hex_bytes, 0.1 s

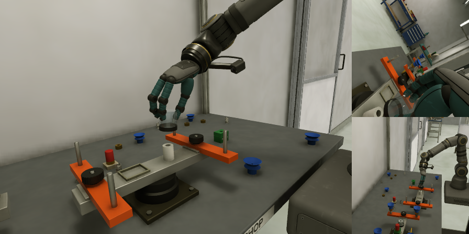R -20 87 387, -31 95 -4, -65 -24 -72, 30, tips 12 15 104, 18 57 105, 3 58 105. Base. Camera 247, -1 23 97, 100 6 0

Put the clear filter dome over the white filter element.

80B7FA822800800800D12800800800800800800800800800800800800
